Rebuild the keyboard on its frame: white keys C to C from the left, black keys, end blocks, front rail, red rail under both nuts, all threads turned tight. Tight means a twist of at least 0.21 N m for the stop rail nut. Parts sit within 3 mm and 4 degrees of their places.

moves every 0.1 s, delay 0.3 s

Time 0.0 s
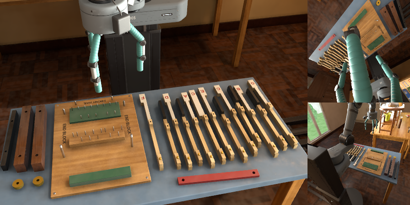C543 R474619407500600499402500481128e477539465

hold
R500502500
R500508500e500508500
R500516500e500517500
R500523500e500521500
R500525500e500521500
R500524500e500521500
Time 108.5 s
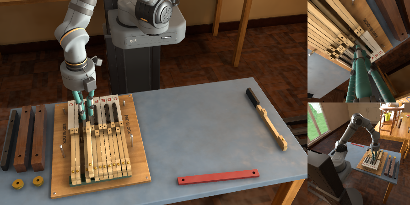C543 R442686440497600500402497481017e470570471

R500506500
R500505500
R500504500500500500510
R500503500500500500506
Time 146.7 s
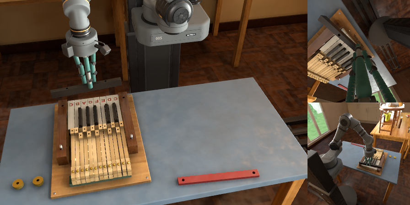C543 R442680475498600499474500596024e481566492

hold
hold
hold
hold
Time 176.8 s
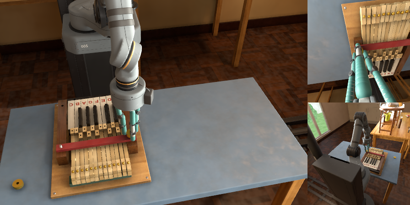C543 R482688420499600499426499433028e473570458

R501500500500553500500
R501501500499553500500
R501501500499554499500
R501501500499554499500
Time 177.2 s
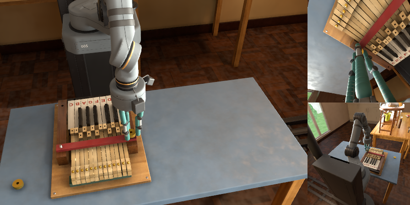C543 R482688420500600499400500509028e474571459

R501501500500554500500
R501501500500553500500
R501501500499553500500e504505507
R501501500499554500500
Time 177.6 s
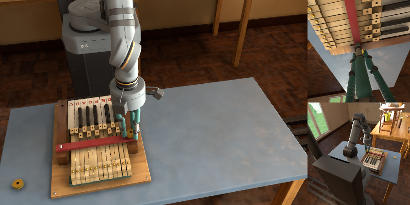C543 R482688420500600499430501572028e475572461

R501501500499553500500
R501501500500553499500
R501501500500552499500
R501501500500544500500
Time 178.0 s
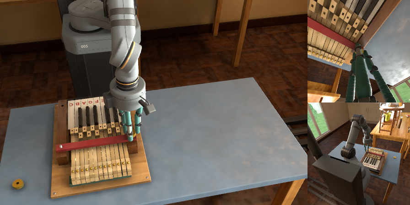C543 R482688420500600499515501599028e476574463

R501501500500532500510
R501501500499518500500
hold
R500500500500500500500
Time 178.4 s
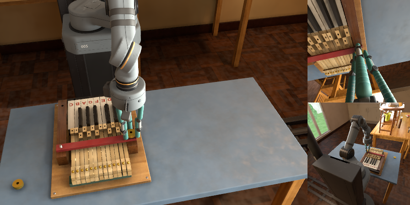C543 R482688420500600499578501562028e477575464

hold
hold
hold
R500500500500487500500
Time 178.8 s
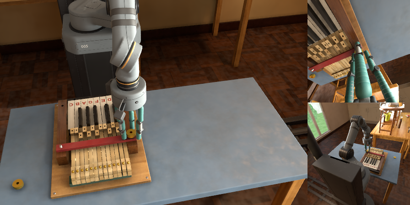C543 R482688420500600498587501549038e477575464

R500500500500473500500
R499500500500461500500
R500500500500451500500
R500499499500448500500
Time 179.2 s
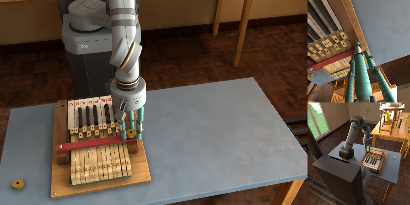C543 R482688420500600498583501555038e477575464

R500500500500447500500
R500500500500446500500
R500500500500447500500
R500500500500446500500
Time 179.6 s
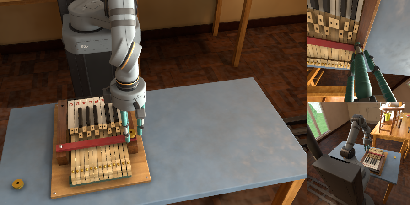C543 R482688420500600498529501596038e476574463

R500500500500447500500
R500500500500446500500
R500500500500447501500
R500500500500446501500
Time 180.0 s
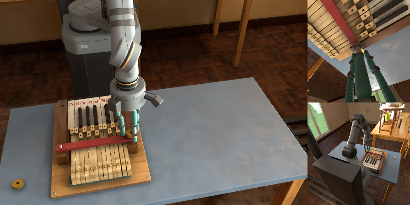C543 R482688420500600498450501587038e475573461

R500500500501446500500e498499498
R499500500501447500500
R500500500500446500500
R500500500500446500500
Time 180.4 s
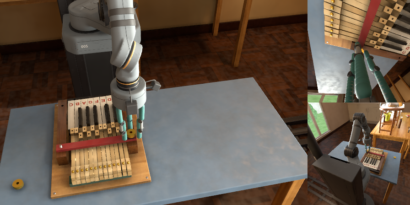C543 R482688420499600498403500523038e475571460

R500500500501447500500
R500500500500447500500
R500500500500447500500
R500500500500447500500
